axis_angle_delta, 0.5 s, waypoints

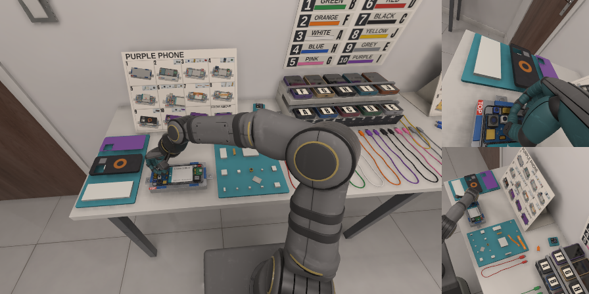R 384 319 41, -22 6 -97, 54 84 -7, 0, tips 14 33 91, 16 42 92, 6 36 61. Base. Head -5 48. Camera 18 152 556, 67 -6 -74, -9 -100 0

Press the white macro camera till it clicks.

position: -0.1 0.0 -0.1; rotation: -0.04 0.00 -1.00 14.7; thumb: 0.0 0.1 -0.1; index: 0.0 -0.1 -0.1; middle: 0.0 0.0 0.0
base: 0.0 0.0 0.0
head: -0.1 0.0
